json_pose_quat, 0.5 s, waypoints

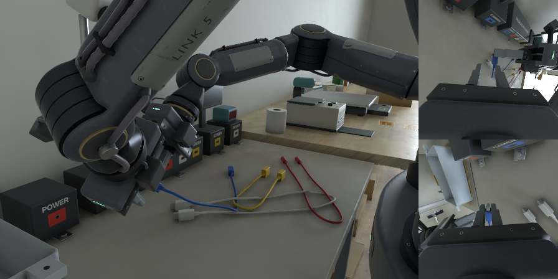R 522 221 93, 0 69 -73, -3 -73 -69, 13. L 479 276 111, 34 -67 -66, 0 -71 71, 30. Base. Camera 163 616 322, 49 -82 -29, -85 -52 2
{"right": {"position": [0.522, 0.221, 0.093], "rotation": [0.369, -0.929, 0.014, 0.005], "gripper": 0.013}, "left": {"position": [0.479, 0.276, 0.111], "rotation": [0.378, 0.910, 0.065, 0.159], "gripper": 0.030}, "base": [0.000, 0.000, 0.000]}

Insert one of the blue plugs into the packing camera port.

{"right": {"position": [0.516, 0.238, 0.084], "rotation": [0.381, -0.925, 0.001, -0.003], "gripper": 0.000}, "left": {"position": [0.485, 0.264, 0.101], "rotation": [0.377, 0.910, 0.065, 0.160]}}
